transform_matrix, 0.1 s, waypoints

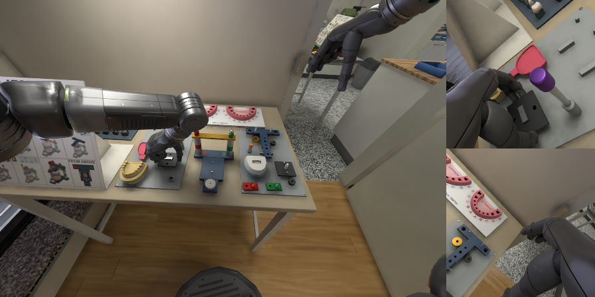R 507 -358 1107, 0 0 -100, 100 0 0, 96, tips 15 -12 123, 21 106 124, 4 106 125, -13 107 122, -28 104 102. L 524 85 852, 0 0 -100, -25 -97 0, 55, tips 15 -10 124, 24 -80 125, 6 -80 125, -10 -41 58, -21 -40 53. Base. Camera 174 -20 1245, 67 -16 -73, -20 -98 4
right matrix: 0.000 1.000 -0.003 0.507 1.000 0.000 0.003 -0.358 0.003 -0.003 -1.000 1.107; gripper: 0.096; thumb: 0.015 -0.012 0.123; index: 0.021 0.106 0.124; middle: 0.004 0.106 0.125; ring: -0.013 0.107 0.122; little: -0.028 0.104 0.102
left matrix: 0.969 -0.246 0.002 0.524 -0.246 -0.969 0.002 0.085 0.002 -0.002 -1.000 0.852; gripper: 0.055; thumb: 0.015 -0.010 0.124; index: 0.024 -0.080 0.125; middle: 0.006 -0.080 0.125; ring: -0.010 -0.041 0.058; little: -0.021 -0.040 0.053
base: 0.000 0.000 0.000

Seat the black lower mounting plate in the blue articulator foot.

right matrix: 0.001 1.000 -0.002 0.507 1.000 -0.001 0.002 -0.358 0.002 -0.002 -1.000 1.107
left matrix: 0.971 -0.238 -0.005 0.487 -0.238 -0.971 0.003 0.052 -0.005 -0.002 -1.000 0.882; gripper: 0.041; thumb: 0.015 -0.029 0.122; index: 0.023 -0.071 0.124; middle: 0.006 -0.070 0.123; ring: -0.011 -0.042 0.056; little: -0.021 -0.041 0.052
